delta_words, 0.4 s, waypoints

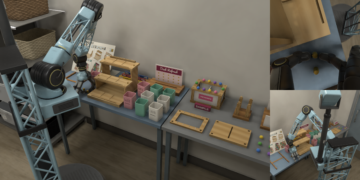R -410 1015 1652, 12 96 -25, -79 -5 -61, 24, tips 0 -25 157, 30 119 162, 0 22 160, -30 124 158. Base. Camera 1020, -2 52 85, 100 3 0

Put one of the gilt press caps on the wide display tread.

R left 1 up 2 near 2 tipaway 0 close 12t500505501i500505496m500492500r500501500 B500500500
